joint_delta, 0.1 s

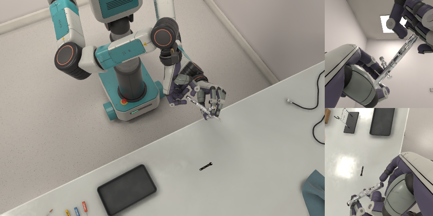R joints 91 16 -62 86 53 -102 172, 659 6 1129, 65 53 -54, 4 -73 -68, 8, tips 17 29 104, 18 68 105, 6 36 87, -9 32 78, -19 32 70. L joints 31 -6 -10 93 -42 -9 76, 710 50 1081, 89 -44 -12, -34 -46 -82, 21, tips 14 -29 122, 23 -65 122, 6 -66 123, -8 -29 64, -17 -31 56. Torso joints 370. Camera 1019 -266 1928, -42 20 -89, 45 89 -1

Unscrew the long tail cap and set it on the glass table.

Rt500500500i500500500m500500500r500500500l501500500 L500500500501500499500485t504476490i499509498m499511496r500500499l501500501
